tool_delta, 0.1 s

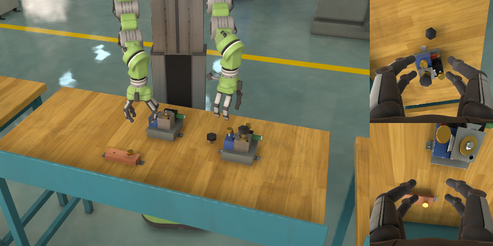R -180 861 1275, 0 100 1, 99 0 -15, 59, tips 19 -37 147, 18 38 146, -18 37 146, -18 -37 146. L 146 816 1249, 0 100 0, 54 0 84, 64, tips 19 40 147, 18 -40 147, -18 -40 147, -18 40 147. Base. Camera 991, -1 57 82, 100 2 0

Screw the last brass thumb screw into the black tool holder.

R472497509501499459501t500500501i500500501m500500500r500500500 L500500500500500500501t500500500i500500500m500499500r500500500 B500500500
